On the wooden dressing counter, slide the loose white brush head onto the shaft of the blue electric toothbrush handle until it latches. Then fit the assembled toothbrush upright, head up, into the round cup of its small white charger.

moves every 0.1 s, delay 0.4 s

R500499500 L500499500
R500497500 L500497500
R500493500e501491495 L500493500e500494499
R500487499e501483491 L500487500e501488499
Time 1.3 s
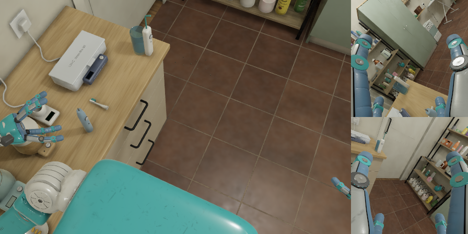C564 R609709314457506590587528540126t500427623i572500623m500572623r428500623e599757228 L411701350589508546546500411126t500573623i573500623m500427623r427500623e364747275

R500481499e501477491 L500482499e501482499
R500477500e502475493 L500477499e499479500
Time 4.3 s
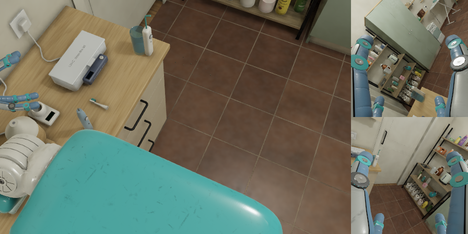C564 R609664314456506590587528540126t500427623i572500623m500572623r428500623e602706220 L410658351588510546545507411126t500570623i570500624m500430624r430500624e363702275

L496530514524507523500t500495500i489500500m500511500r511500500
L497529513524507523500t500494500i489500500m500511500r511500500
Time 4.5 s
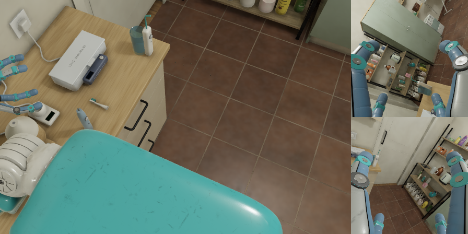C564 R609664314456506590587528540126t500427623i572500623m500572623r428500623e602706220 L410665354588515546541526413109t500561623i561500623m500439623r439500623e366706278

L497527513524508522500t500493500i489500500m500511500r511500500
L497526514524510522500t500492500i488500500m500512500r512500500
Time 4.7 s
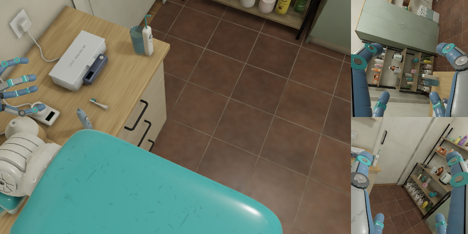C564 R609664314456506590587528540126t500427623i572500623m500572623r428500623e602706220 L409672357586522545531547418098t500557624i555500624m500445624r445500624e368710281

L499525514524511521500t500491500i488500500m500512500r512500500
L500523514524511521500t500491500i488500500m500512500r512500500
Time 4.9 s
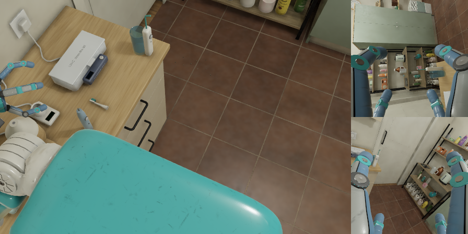C564 R609664314456506590587528540126t500427623i572500623m500572623r428500623e602706220 L408679360585528545517565426089t500554624i548500623m500452623r452500623e371713285

L501522514524512521500t500489500i489500500m500511500r511500500
L502521515524513520500t500488500i494500500m500506500r506500500
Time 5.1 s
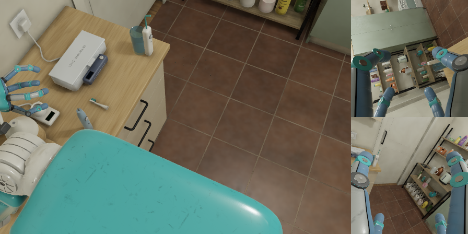C564 R609664314456506590587528540126t500427623i572500623m500572623r428500623e602706220 L407685363583533545501579439078t500549624i542500624m500458624r458500624e374716287

L504520516524514519500t500487500i496500500m500504500r504500500
L505520516523514520500t500495499i492500498m500508498r508500498
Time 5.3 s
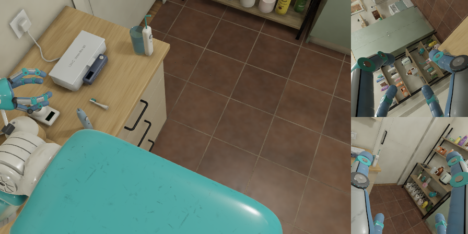C564 R609664314456506590587528540126t500427623i572500623m500572623r428500623e602706220 L407691366581538545484587454066t500544624i535500624m500465624r465500624e376718290

L506519517523515520500t500487495i478500491m500522491r522500491
L508519517523516519500t500495498i495500498m500505498r505500498
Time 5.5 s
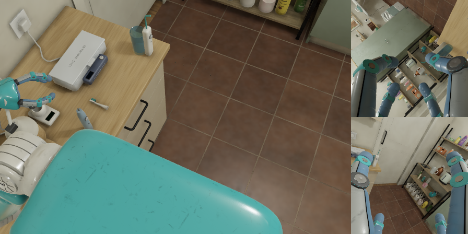C564 R609664314456506590587528540126t500427623i572500623m500572623r428500623e602706220 L407696369579543544467590473053t500537624i529500624m500471624r471500624e378720292

L510519519523516519500t500499501i506500502m500494502r494500502
L512519520522516519500
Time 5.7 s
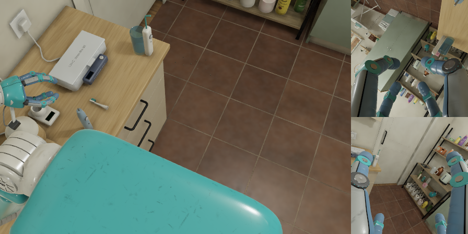C564 R609664314456506590587528540126t500427623i572500623m500572623r428500623e602706220 L408700372578546543452588493043t500530624i527500624m500473624r473500624e380721295

L514518522521517519500
L516520524521518520500e504502518
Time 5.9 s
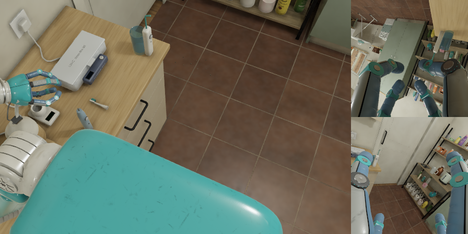C564 R609664314456506590587528540126t500427623i572500623m500572623r428500623e602706220 L410705376576550543440579513026t500524621i515500620m500485620r485500620e381722297

L519524525519519520500e505502520
L522528526517519521500
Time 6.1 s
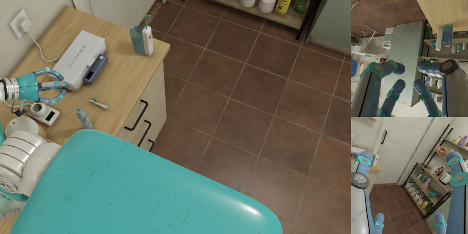C564 R609664314456506590587528540126t500427623i572500623m500572623r428500623e602706220 L412709380574553542433566533032t500525622i521500622m500479622r479500622e382723300

L523534526514519523500
L523540525510519524500
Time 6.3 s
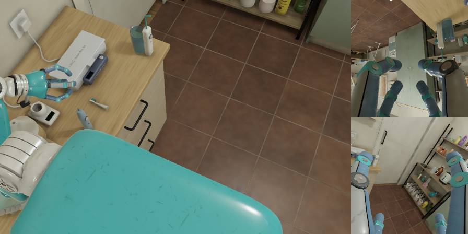C564 R609664314456506590587528540126t500427623i572500623m500572623r428500623e602706220 L415714385571557541430550552038t500526623i525500623m500475623r475500623e382723303

L519545521503517525500
L514549517498514526500e503495529
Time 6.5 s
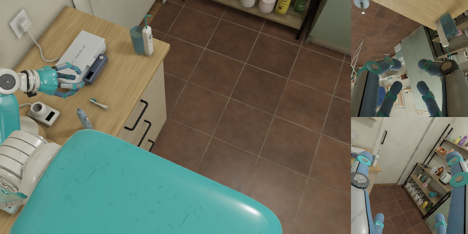C564 R609664314456506590587528540126t500427623i572500623m500572623r428500623e602706220 L420719391568562539433532567038t500526623i525500623m500475623r475500623e383724307

L507552512493512527500e506495530
L502551506490510528500e507493531
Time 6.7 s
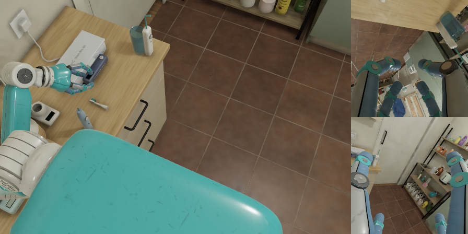C564 R609664314456506590587528540126t500427623i572500623m500572623r428500623e602706220 L425728396562570536440513579038t500526623i526500623m500474623r474500623e383723312

L496544502488508528500e507492531
L492536500488506525500e509493529
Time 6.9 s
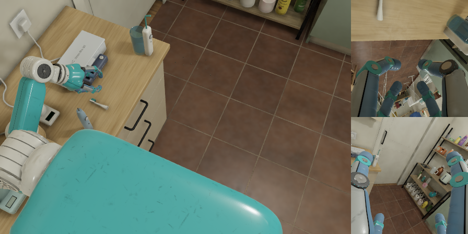C564 R609664314456506590587528540126t500427623i572500623m500572623r428500623e602706220 L428738400552580529449502586038t500526623i526500623m500474623r474500623e383722318

L492526499489504520500
L494517498492503515500
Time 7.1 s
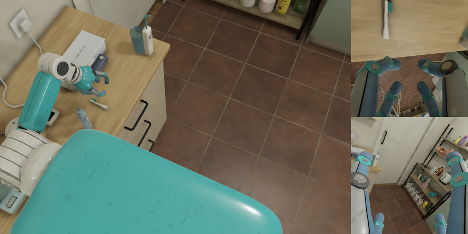C564 R609664314456506590587528540126t500427623i572500623m500572623r428500623e602706220 L429750402536591520457498590038t500526623i526500623m500474623r474500623e384721325

L497508498496501508500
L499502499
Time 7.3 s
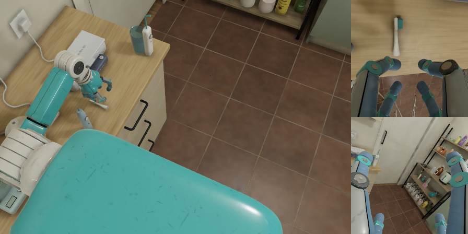C564 R609664314456506590587528540126t500427623i572500623m500572623r428500623e602706220 L428759403518598510462497593038t500526623i526500623m500474623r474500623e386719331

hold
hold
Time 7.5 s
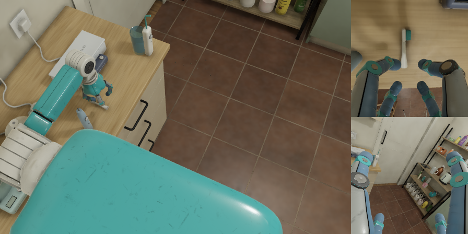C564 R609664314456506590587528540126t500427623i572500623m500572623r428500623e602706220 L426765402505600502465499594038t500526623i526500623m500474623r474500623e388718337

hold
hold
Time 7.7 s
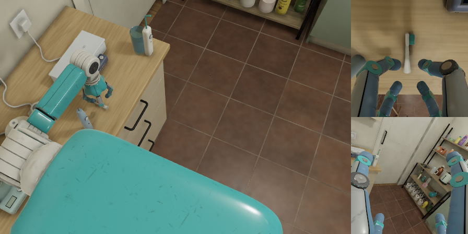C564 R609664314456506590587528540126t500427623i572500623m500572623r428500623e602706220 L425766402500600500466500594038t500526623i526500623m500474623r474500623e389717339

L500498499
L500497499
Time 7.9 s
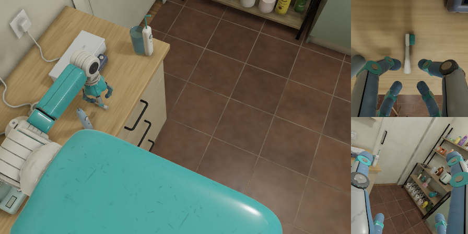C564 R609664314456506590587528540126t500427623i572500623m500572623r428500623e602706220 L425766402500600500465500594038t500526623i526500623m500474623r474500623e389717339

hold
hold
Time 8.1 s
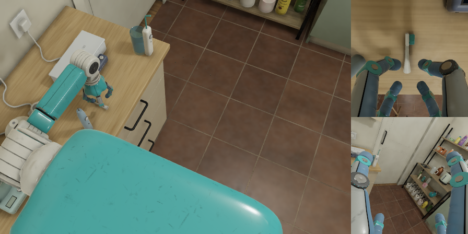C564 R609664314456506590587528540126t500427623i572500623m500572623r428500623e602706220 L425766402500600500465500594038t500526623i526500623m500474623r474500623e389717339

hold
L499507498500501500500t500497499i496500499m500504499r504500499
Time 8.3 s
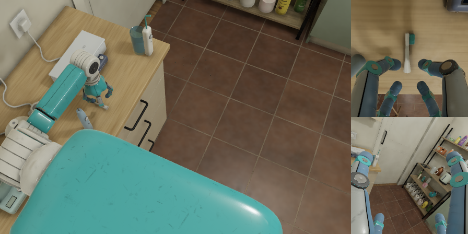C564 R609664314456506590587528540126t500427623i572500623m500572623r428500623e602706220 L425766402500600500466500594038t500526623i526500623m500474623r474500623e389717339

L498516497t500490497i486500495m500514495r514500495
L498520497t500497499i495500498m500505498r505500498
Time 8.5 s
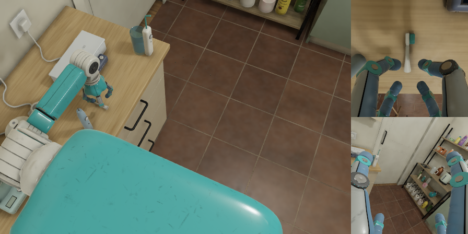C564 R609664314456506590587528540126t500427623i572500623m500572623r428500623e602706220 L425766402500600500465500594038t500526623i526500623m500474623r474500623e389717339

L498519499t500491497i487500495m500513495r513500495
L499515499t500503502i506500503m500494503r494500503
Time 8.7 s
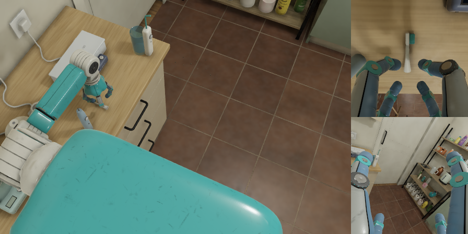C564 R609664314456506590587528540126t500427623i572500623m500572623r428500623e602706220 L425766402500600501466500594038t500526623i526500623m500475623r474500623e389717339

L500511499
L500507499i508500503m500492503r492500503
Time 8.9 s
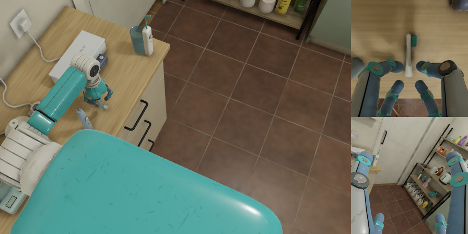C564 R609664314456506590587528540126t500427623i572500623m500572623r428500623e602706220 L425770401500600500466500594026t500521622i519500621m500482621r481500621e389718338

L500504500
hold
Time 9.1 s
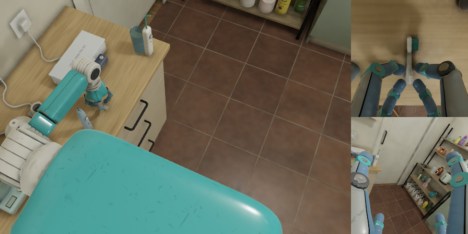C564 R609664314456506590587528540126t500427623i572500623m500572623r428500623e602706220 L425775401500600500466500594019t500518621i515500620m500485620r485500620e389718337

L500500500
hold
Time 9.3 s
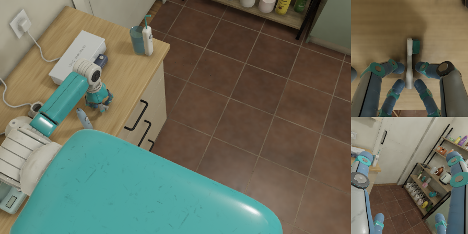C564 R609664314456506590587528540126t500427623i572500623m500572623r428500623e602706220 L425777401500600500466500594029t500522623i521500623m500479623r479500623e390719337

hold
Lt500495500i496500500m500504500r504500500
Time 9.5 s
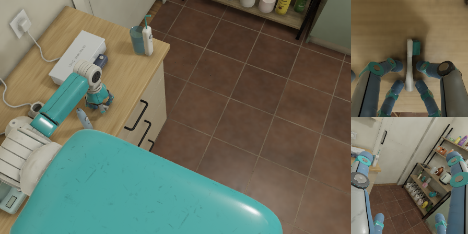C564 R609664314456506590587528540126t500427623i572500623m500572623r428500623e602706220 L425778401500600500467500594032t500523623i522500623m500478623r478500623e390719337

Lt500494500i495500500r505500500
Lt500494500m500505500
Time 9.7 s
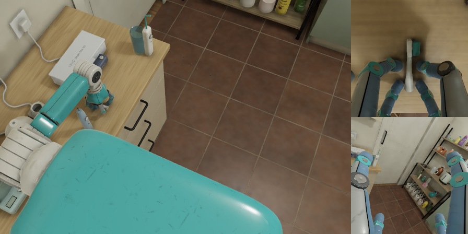C564 R609664314456506590587528540126t500427623i572500623m500572623r428500623e602706220 L425778401500600500467500594032t500523623i523500623m500477623r477500623e390719337

L499500499t500494500i495500500m500505500r505500500
Lt500494500i495500500m500505500r505500500
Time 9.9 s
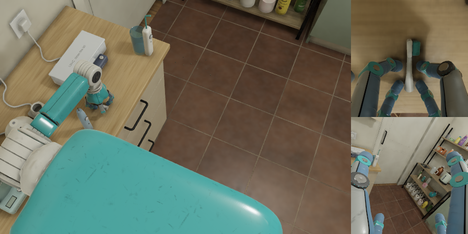C564 R609664314456506590587528540126t500427623i572500623m500572623r428500623e602706220 L425778401500600500467500594032t500523623i523500623m500478623r477500623e390719337

Lt500494500i495500500m500505500r505500500
L500499500t500494500i495500500m500500499r499500500
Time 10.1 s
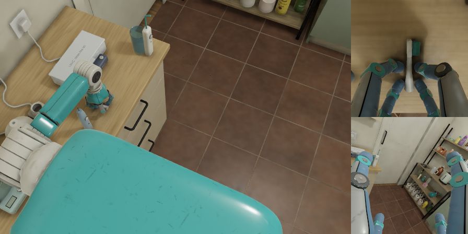C564 R609664314456506590587528540126t500427623i572500623m500572623r428500623e602706220 L425778401500600500467500594025t500518623i519500623m500480623r481500623e390719337

Lt500499499i497500500m500500499r499500499
L500497500t500496497i495500497m500507497r507500497
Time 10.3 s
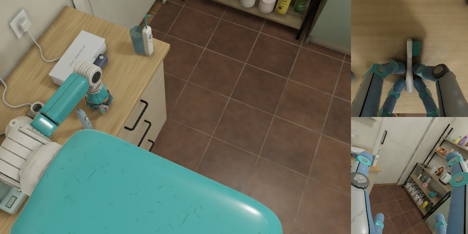C564 R609664314456506590587528540126t500427623i572500623m500572623r428500623e602706220 L425778401500600500467500594019t500515624i517500623m500483623r483500623e390719337

L500487499501501500500i496500497
L498473500503503499500e492497496
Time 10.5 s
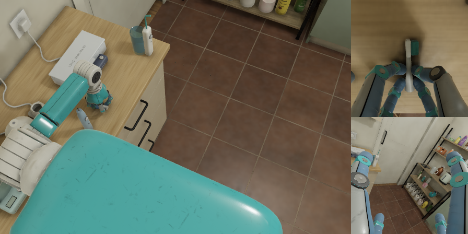C564 R609664314456506590587528540126t500427623i572500623m500572623r428500623e602706220 L425778401500600500467500594016t500512624i515500623m500483624r484500624e390719337

L495459501510507498500m500505498r505500498e482495489
L492450502518512497500e472492482
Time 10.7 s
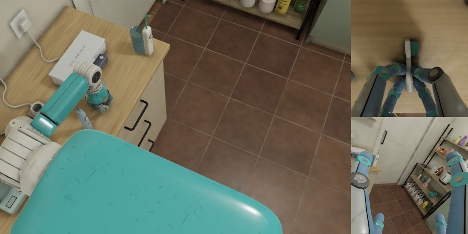C564 R609664314456506590587528540126t500427623i572500623m500572623r428500623e602706220 L425778401500600500466500594016t500512624i514500624m500483623r483500623e390719337

L490450502523514498500e467490477
L488453502524515500500e468489475
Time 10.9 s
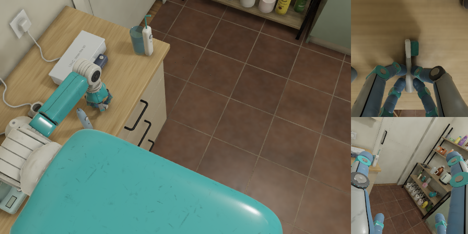C564 R609664314456506590587528540126t500427623i572500623m500572623r428500623e602706220 L425776401500600501467499594014t500511623i514500623m500484623r484500623e390719337

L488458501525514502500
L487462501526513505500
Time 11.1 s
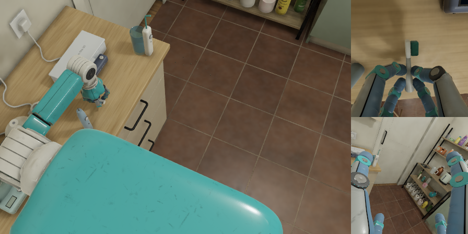C564 R609664314456506590587528540126t500427623i572500623m500572623r428500623e602706220 L423765402503599511473490596014t500511623i514500623m500484623r485500623e386718335

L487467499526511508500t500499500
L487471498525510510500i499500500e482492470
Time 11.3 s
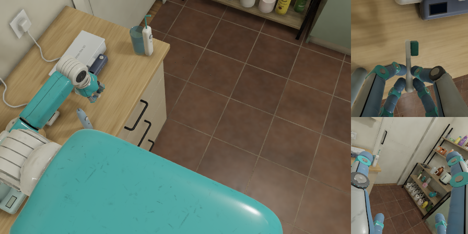C564 R609664314456506590587528540126t500427623i572500623m500572623r428500623e602706220 L421755403506596528483473595014t500511623i514500623m500484623r485500623e379715330

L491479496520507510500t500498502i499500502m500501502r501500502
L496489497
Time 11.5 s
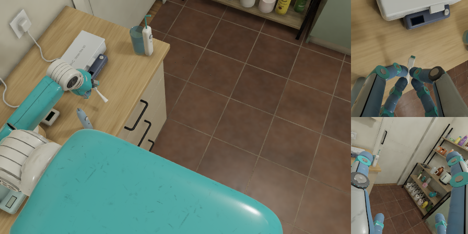C564 R609664314456506590587528540126t500427623i572500623m500572623r428500623e602706220 L418746403507589544494456590008t500509622i511500621m500488622r488500622e373713324

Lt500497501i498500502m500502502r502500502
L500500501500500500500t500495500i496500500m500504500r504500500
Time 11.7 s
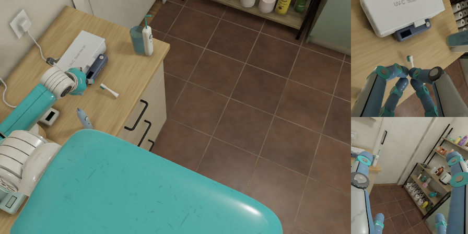C564 R609664314456506590587528540126t500427623i572500623m500572623r428500623e602706220 L415739404506580560504439580006t500508622i511500621m500489621r489500621e367710318

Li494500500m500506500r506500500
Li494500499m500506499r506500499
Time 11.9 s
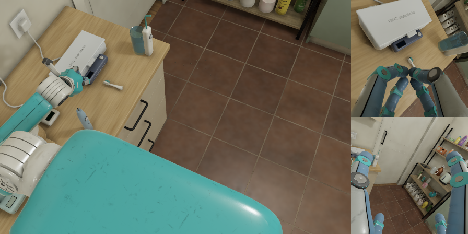C564 R609664314456506590587528540126t500427623i572500623m500572623r428500623e602706220 L414735403504572570512430571006t500508623i511500622m500489622r489500622e365709313

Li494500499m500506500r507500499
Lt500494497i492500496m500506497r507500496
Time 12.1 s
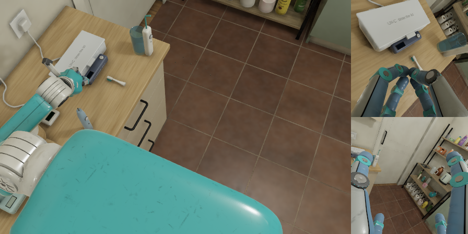C564 R609664314456506590587528540126t500427623i572500623m500572623r428500623e602706220 L414735403504571570512430571004t500507624i510500624m500489624r490500624e364709312

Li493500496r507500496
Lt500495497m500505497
